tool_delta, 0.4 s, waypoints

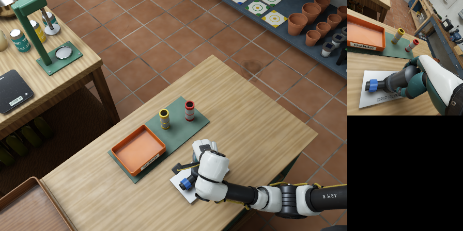R 37 1018 455, 0 100 0, -16 0 99, 49, tips 15 14 125, 21 77 126, 4 78 126, -13 72 122, -27 75 110. Base. Camera 2012, -4 84 53, 100 5 0

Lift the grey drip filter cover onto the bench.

R500499500500500493483t503535491i499481496m500487497r500499500l500498500 B500500500
